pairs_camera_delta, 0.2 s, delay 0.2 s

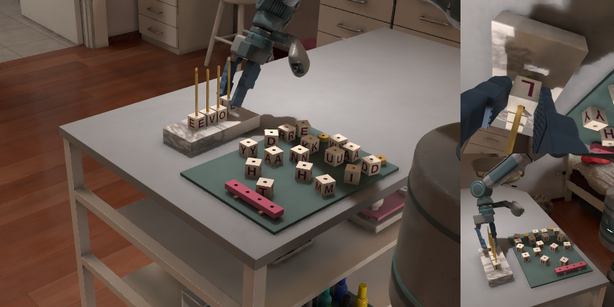R 11 -123 1516, -39 92 10, 69 36 -62, 30. Base. Camera 679, 2 -88 -47

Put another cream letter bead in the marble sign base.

position x=+0 y=+16 z=+8 rotation rx=+0.3 ry=+0.3 rz=-0.5 grip=-2 | base forward=+0 left=+0 turn_left=+0.0
